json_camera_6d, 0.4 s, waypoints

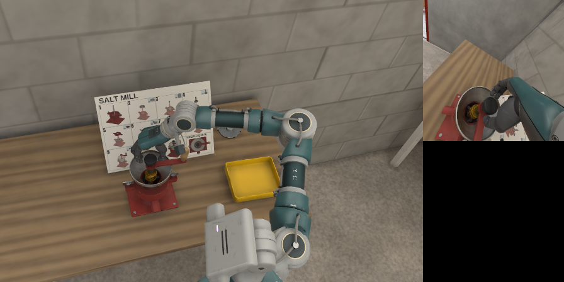R -197 55 1367, -10 59 80, -99 0 -12, 46, tips 15 16 124, 23 77 125, 6 77 125, -10 41 63, -21 39 59. Base. Camera 2153, 10 -59 -80
{"arm": {"position": [-0.197, 0.055, 1.367], "rotation": [0.068, 0.809, -0.584, -0.992, -0.005, -0.123], "gripper": 0.046, "thumb": [0.015, 0.016, 0.124], "index": [0.023, 0.077, 0.125], "middle": [0.006, 0.077, 0.125], "ring": [-0.010, 0.041, 0.063], "little": [-0.021, 0.039, 0.059]}, "base": [0.000, 0.000, 0.000]}

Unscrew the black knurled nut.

{"arm": {"position": [-0.196, 0.055, 1.366], "rotation": [-0.513, 0.661, -0.547, -0.852, -0.467, 0.235], "gripper": 0.047, "thumb": [0.015, 0.016, 0.124], "index": [0.023, 0.077, 0.125], "middle": [0.006, 0.078, 0.125], "ring": [-0.010, 0.041, 0.066], "little": [-0.021, 0.039, 0.059]}, "base": [0.000, 0.000, 0.000]}
